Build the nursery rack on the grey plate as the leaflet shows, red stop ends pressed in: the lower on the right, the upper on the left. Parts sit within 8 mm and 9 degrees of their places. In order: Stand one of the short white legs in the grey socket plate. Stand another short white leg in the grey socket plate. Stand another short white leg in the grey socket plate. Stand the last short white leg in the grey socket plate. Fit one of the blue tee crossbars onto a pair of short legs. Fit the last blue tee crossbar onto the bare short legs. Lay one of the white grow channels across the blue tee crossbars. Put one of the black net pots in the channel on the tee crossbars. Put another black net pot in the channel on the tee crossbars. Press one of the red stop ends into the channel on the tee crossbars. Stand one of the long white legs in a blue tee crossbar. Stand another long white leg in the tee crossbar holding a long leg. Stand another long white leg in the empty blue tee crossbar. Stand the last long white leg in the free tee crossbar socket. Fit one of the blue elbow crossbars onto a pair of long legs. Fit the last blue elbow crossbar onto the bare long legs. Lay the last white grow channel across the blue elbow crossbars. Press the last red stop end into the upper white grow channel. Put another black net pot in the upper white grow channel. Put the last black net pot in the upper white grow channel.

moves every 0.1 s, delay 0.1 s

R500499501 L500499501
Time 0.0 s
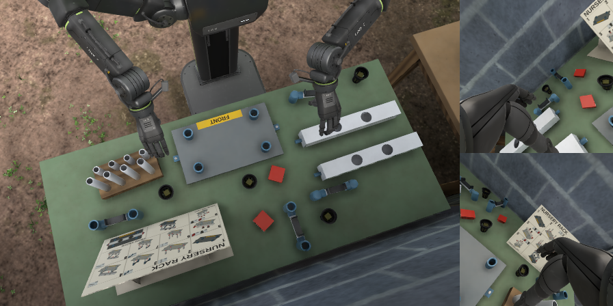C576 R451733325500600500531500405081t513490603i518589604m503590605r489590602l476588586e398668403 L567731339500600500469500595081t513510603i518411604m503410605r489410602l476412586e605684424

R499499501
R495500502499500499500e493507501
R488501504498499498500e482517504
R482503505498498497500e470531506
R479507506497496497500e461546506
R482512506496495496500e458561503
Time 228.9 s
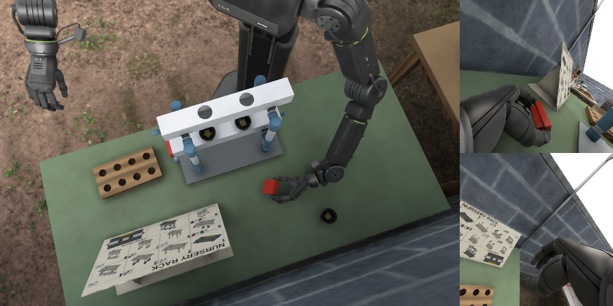C576 R401684334497597474487474404024t513521604i518557605m503558605r490558602l477560592e396661441 L541787296407528523524499597045t512488604i517429605m503431605r490436603l477434592e603729363

hold
L500501501500500501500
hold
hold
hold
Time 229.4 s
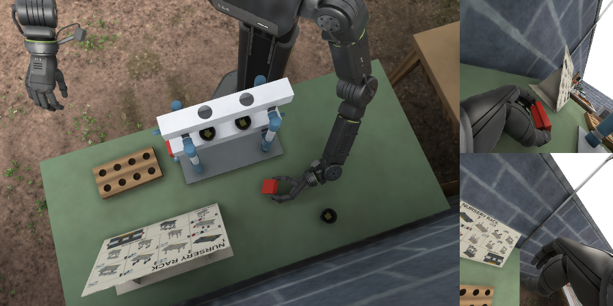C576 R401684334497597474487474404024t513521604i518557605m503558605r490558602l477560592e396661441 L541788297405522520521500598045t512488604i517429605m503431605r490436603l477434592e599731364

L500504500
L500508500
L500511500e484506496
L500511501
L500509501
L500507502
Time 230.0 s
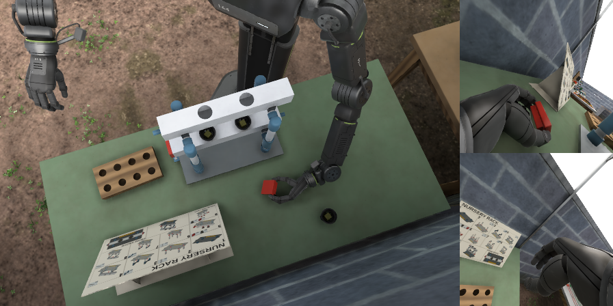C576 R401684334497597474487474404024t513521604i518557605m503558605r490558602l477560592e396661441 L541792296405522520521500598045t512488604i517429605m503431605r490436603l477434592e595733362

L501504501
L501502501
hold
hold
hold
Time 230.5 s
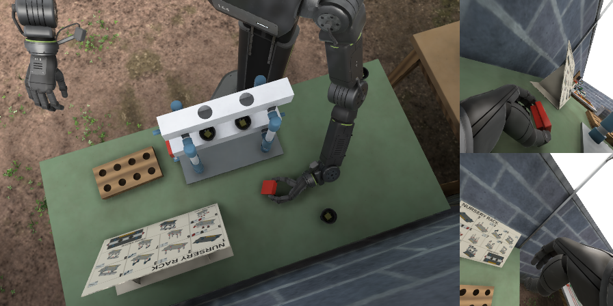C576 R401684334497597474487474404024t513521604i518557605m503558605r490558602l477560592e396661441 L541794297405523520521500598045t512488604i517429605m503431605r490436603l477434592e592733361

Lt501490499i500508500m500503500
Lt499500500i500501500m500501500e495502502
Lt500501500i500499500m500499500r500499500l500499500
Lt500501500i500498500m500498500r500498500l500498500
Lt501501500i500498500m500497500r500497500l500497500
Lt501502500i500497500m500497500r500496500l500496500
Lt501510500i500492500m500492500r500487500l500491499
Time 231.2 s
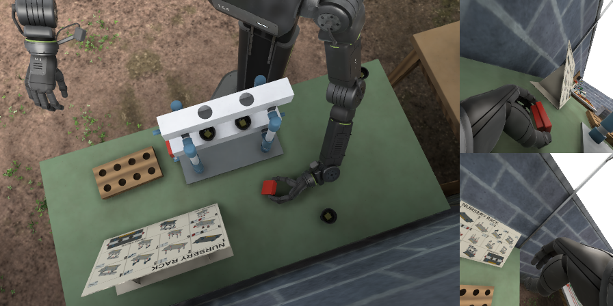C576 R401684334497597474487474404024t513521604i518557605m503558605r490558602l477560592e396661441 L540794297405523520521500598050t512490604i517426605m503429605r490434603l477432592e591734362

Lt500515500i500488500m500487500r500483500l500488497
Lt500516499m500485500r500485499l500487496
Li500493499m500490500r500489499
Li500498499l500494497
hold
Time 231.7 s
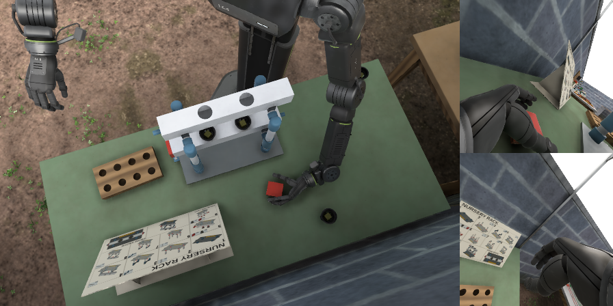C576 R401684334497597474487474404024t513521604i518557605m503558605r490558602l477560592e396661441 L541794297405523520521500598081t513507604i517413605m503413605r489415602l477416588e591734362

hold
hold
Li500497499
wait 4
L501498500
L501496500
L500494501
